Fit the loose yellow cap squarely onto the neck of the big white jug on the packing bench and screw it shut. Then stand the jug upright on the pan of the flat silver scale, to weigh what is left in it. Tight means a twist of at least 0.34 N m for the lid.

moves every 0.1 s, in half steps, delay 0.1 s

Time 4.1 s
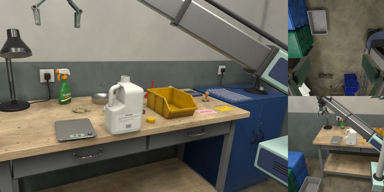C517 R437508426500600500589500546094e460461425

R575544599500494500500
R584540610500492500500
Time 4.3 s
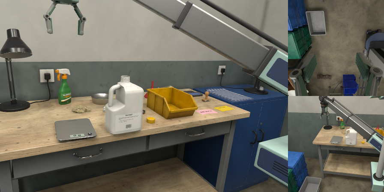C517 R442511433500600500588500547068e465465432

R589536616500492500500
R590534617500492500500
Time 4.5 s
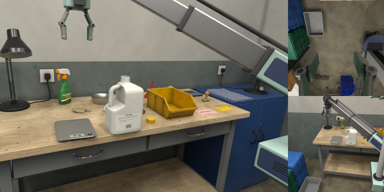C517 R449514442500600500587500549068e472468440

R589534616500492500500
R589532616502492499500
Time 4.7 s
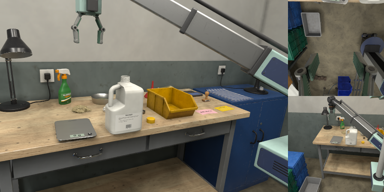C517 R456517451499600500586501551068e479470448

R589530616502490499500
R589528616502490499500
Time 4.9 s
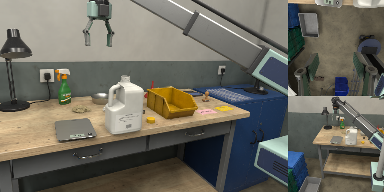C517 R461519458499600500585501553068e482472452

R589526616500490500500
R588524614500490500500
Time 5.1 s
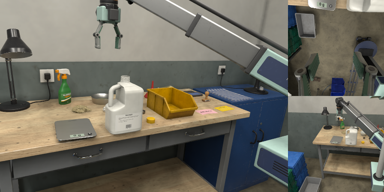C517 R470521469500600500583500556068e492475463

R586522613500490500500
R586520613502490499500
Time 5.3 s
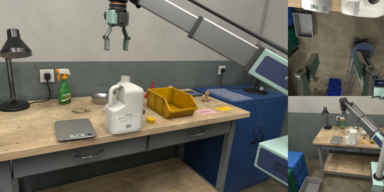C517 R477523478499600500581501558068e498477471

R585520611502490499500
R585528611502488499500
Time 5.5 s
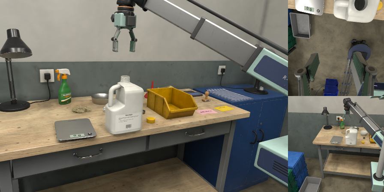C517 R482524485500600500580501560068e502478475

R583538608500488500500
R581552607500488500500
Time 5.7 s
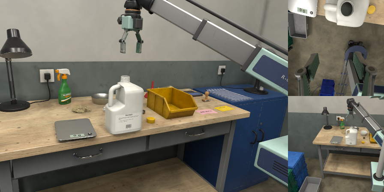C517 R490527495500600500578500563068e511481486

R578562606500490500500
R576572603502490499500
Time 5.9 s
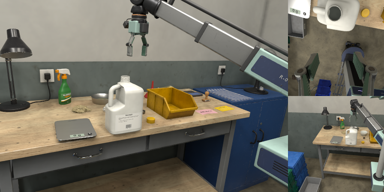C517 R496532504500600499576501565068e517485493

R573580600502490499500
R571588594502490499500
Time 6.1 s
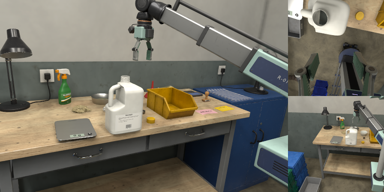C517 R502538512500600500574500567068e522490500

R568594591500490500500
R563604585500490500500
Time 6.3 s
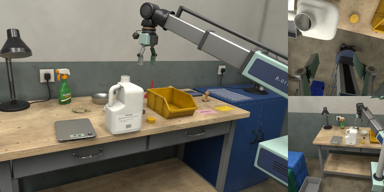C517 R507545519500600500572500569068e527497506

R557610580500490500500
R550620573502492499500
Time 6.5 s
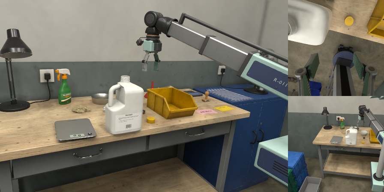C517 R512553526500600499570501571068e531504512

R544626565502492499500
R538632555502492499500
